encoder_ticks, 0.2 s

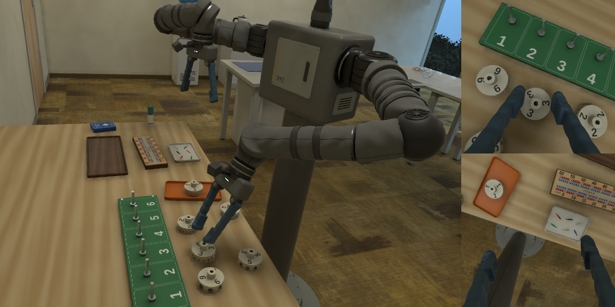R joints 95 50 -77 135 -119 124 -148, 347 -176 280, 0 0 -100, 20 -98 0, 124. L joints 83 52 -105 114 -153 72 53, 574 230 79, 50 -3 -87, -6 -100 0, 40. Camera 996 793 637, -58 -69 -44, -79 60 11
3127,2612,1177,3582,696,3459,362,124,2994,2638,853,3347,310,2870,2655,40

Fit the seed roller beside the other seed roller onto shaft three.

3127,2612,1177,3582,696,3459,362,124,2960,2630,850,3329,284,2849,2675,40
